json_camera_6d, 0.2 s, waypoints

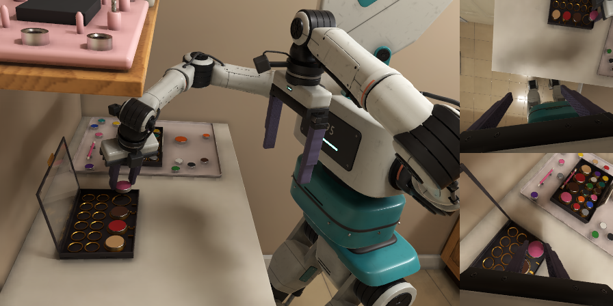R -286 76 1066, -32 62 72, 82 -21 54, 42. L 113 12 808, -11 87 49, -40 -49 78, 128. Base. Camera 683, 11 -87 -49
{"right": {"position": [-0.286, 0.076, 1.066], "rotation": [-0.479, -0.760, 0.439, 0.819, -0.206, 0.536], "gripper": 0.042}, "left": {"position": [0.113, 0.012, 0.808], "rotation": [-0.911, 0.103, -0.399, -0.396, -0.488, 0.778], "gripper": 0.128}, "base": [0.000, 0.000, 0.000]}

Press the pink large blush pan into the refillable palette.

{"right": {"position": [-0.291, 0.094, 1.068], "rotation": [-0.489, -0.757, 0.433, 0.807, -0.206, 0.553], "gripper": 0.032}, "left": {"position": [0.113, 0.012, 0.808], "rotation": [-0.911, 0.104, -0.399, -0.396, -0.489, 0.778], "gripper": 0.128}, "base": [0.000, 0.000, 0.000]}
